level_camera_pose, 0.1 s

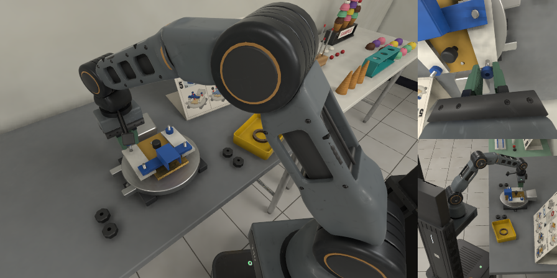R -209 415 403, -1 100 0, -78 -1 -62, 23. Base. Camera 529, 1 71 70, 100 -2 0
R448604351499600500422499438023 B500500500

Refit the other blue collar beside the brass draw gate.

R448604351499600500422499438000
